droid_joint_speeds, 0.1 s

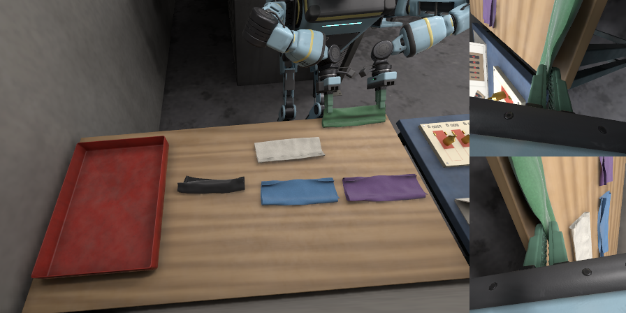R joints 146 29 -120 132 -137 78 26, 518 -114 896, 76 0 -64, 64 -1 76, 5. L joints 148 25 -122 131 -136 76 28, 518 100 895, 77 -1 -64, -64 1 -77, 5. Torso joints 326. Base. Camera 1105 -525 1597, -51 1 -86, 9 100 -4

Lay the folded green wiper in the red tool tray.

[0.26, 0.09, 0.16, -0.12, 0.38, -0.13, -0.32, 0.96, 0.04, 0.17, 0.40, -0.16, 0.35, 0.04, -0.49, 0.96, -0.002, 0.000, 0.000, 0.00]
